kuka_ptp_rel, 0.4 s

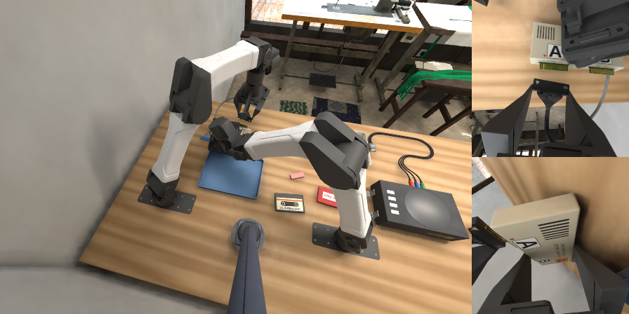R joints 67 34 102 -9 117 -46, 367 147 39, 70 47 -54, -64 8 -76, 70. L joints 30 40 56 79 98 19, 426 96 95, 14 7 -99, 19 98 10, 57. Camera -93 15 630, 51 12 -85, 23 -97 0

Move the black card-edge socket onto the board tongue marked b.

R: GRIP(59.5)
L: PTP_REL {A1 0.00, A2 0.00, A3 -0.92, A4 -0.41, A5 0.57, A6 0.00}
L: GRIP(46.8)
